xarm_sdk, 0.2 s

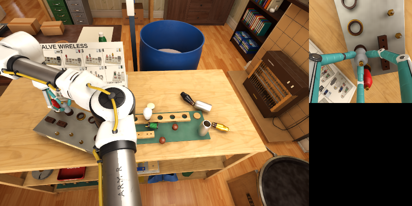R 723 -157 114, -2 2 -100, 0 100 2, 23, tips 0 -17 198, 16 9 198, -16 9 199. Base. Camera 185 -302 674, 50 -33 -80, -50 -87 4
arm.set_servo_cartesian([723.4, -157.1, 114.3, 179.1, -1.0, -179.8])
arm.set_gripper_position(112)
arm.move_thumb(0.0, -17.1, 198.1)
arm.move_index(15.6, 9.5, 198.3)
arm.move_middle(-16.1, 9.2, 198.6)
base.move(0.0, 0.0, 0.0)

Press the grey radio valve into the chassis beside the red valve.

arm.set_servo_cartesian([723.1, -157.3, 99.4, 179.1, -1.7, -179.8])
arm.set_gripper_position(40)
arm.move_thumb(0.0, 3.5, 191.4)
arm.move_index(-11.4, -6.5, 187.6)
arm.move_middle(11.8, -6.9, 186.9)
